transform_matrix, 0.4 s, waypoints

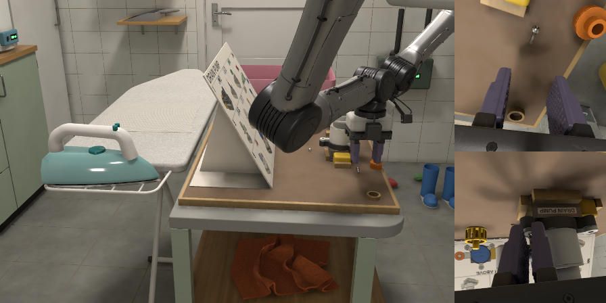R 351 -191 85, 26 52 -82, -90 44 0, 8. L 235 -69 75, 0 0 -100, -63 -77 0, 40. Base. Camera -378 854 523, 72 -59 -38, -64 -77 -1
right matrix: -0.359 -0.897 0.257 0.351 -0.734 0.442 0.516 -0.191 -0.576 -0.004 -0.817 0.085; gripper: 0.008
left matrix: 0.774 -0.633 0.000 0.235 -0.633 -0.774 0.004 -0.069 -0.002 -0.003 -1.000 0.075; gripper: 0.040
base: 0.000 0.000 0.000

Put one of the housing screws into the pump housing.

right matrix: -0.360 -0.897 0.255 0.351 -0.736 0.441 0.514 -0.190 -0.574 -0.002 -0.819 0.083; gripper: 0.000
left matrix: 0.774 -0.633 0.000 0.235 -0.633 -0.774 0.004 -0.068 -0.003 -0.003 -1.000 0.075
